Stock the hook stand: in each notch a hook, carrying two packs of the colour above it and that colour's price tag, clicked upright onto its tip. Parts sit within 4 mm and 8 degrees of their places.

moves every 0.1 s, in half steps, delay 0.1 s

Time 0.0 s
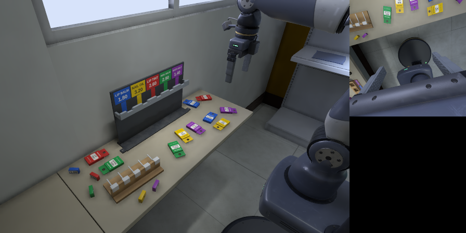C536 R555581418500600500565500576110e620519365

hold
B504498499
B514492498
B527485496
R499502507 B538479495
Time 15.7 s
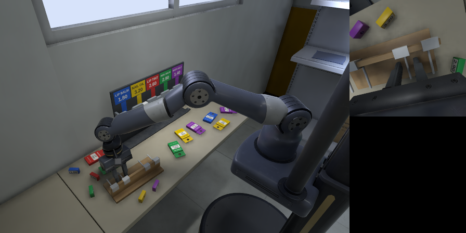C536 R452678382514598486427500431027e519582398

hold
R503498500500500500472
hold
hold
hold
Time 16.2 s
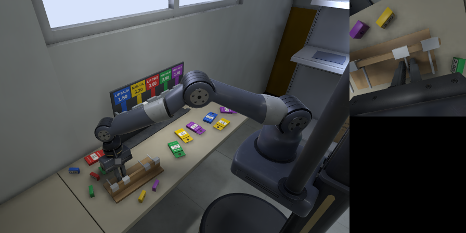C536 R452678382514598486427501431008e519582398

hold
hold
R503496500
R503484500
R502466501
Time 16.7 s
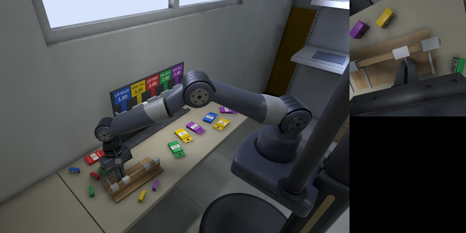C536 R452678382514598486427501431003e520582398

R503446502500502500500
R505432507501506498500
R517424524505526497500
R530426546509550495500
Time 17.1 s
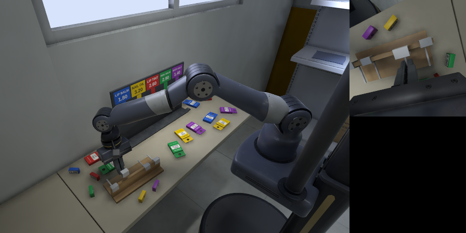C536 R453666383514598487424502435003e522576399

R537434563512566494500
R542444569513574493500
R544452570513576493500
R542454572514580496500
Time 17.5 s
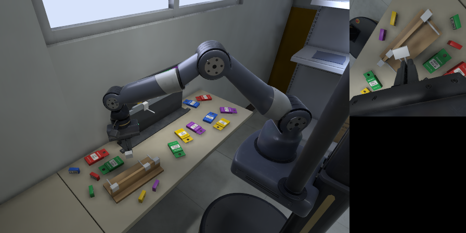C536 R461652397512599489402509481003e530560404

R541458574514580498500
R541462574513580500500
R541466574512580502500
R541466574512582502500
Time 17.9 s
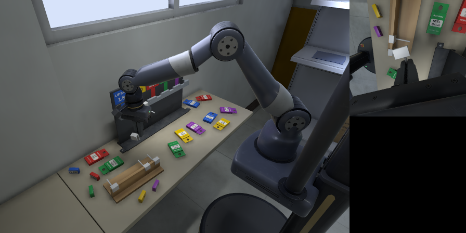C536 R469644413507600493409509541003e539548411

R540466575510582503500
R539470577508582506500
R539472577507582508500
R539472577507584508500
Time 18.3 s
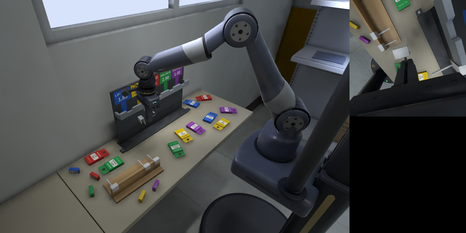C536 R477637430500600498450502587003e549539416

R537474575507582508500
R536478577507582511500
R535480579504580514500
R533482580503580515500
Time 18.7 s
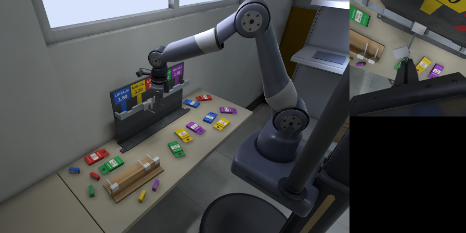C536 R485632446493600504511496599003e559534421

R529488576502574514500
R522494569503566512500
R512500553503548510500
R505504535501528506500
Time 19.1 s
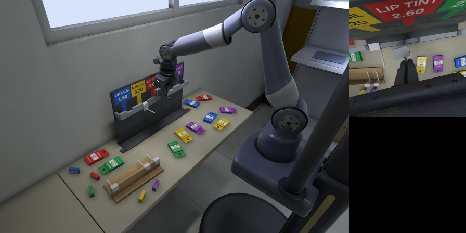C536 R490631462487599511560499580003e565531425

R499506520500512503500
R498504509502504501500
hold
hold
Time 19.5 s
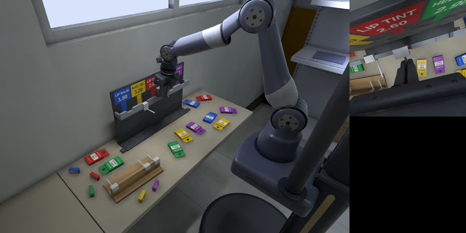C536 R490632466486598513567499574003e564532427

hold
R502510501
R502522501
R502528501
R502526501
